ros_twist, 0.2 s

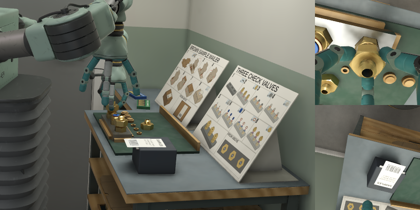R 403 -135 256, 0 0 -100, 0 100 0, 142, tips 0 -82 147, 71 41 147, -71 41 147. L 380 407 80, 0 0 -100, -85 52 0, 35, tips 0 25 146, 22 -13 146, -22 -12 146. Base. Camera 502 -1451 572, 2 97 -25, 100 0 7

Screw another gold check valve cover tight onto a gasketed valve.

right_twist: {linear: {x: 0.000, y: 0.000, z: 0.000}, angular: {x: 0.00, y: 0.00, z: 0.00}}
right_gripper: {position: 0.142}
right_thumb: {thumb_x: 0.000, thumb_y: 0.000, thumb_z: 0.000}
right_index: {index_x: 0.000, index_y: 0.000, index_z: 0.000}
right_middle: {middle_x: 0.000, middle_y: 0.000, middle_z: 0.000}
left_twist: {linear: {x: 0.000, y: 0.001, z: -0.005}, angular: {x: 0.00, y: 0.00, z: 0.00}}
left_gripper: {position: 0.020}
left_thumb: {thumb_x: 0.000, thumb_y: 0.000, thumb_z: 0.000}
left_index: {index_x: 0.000, index_y: 0.000, index_z: 0.000}
left_middle: {middle_x: 0.000, middle_y: 0.000, middle_z: 0.000}
cmd_vel: {linear: {x: 0.000, y: 0.000}, angular: {z: 0.00}}
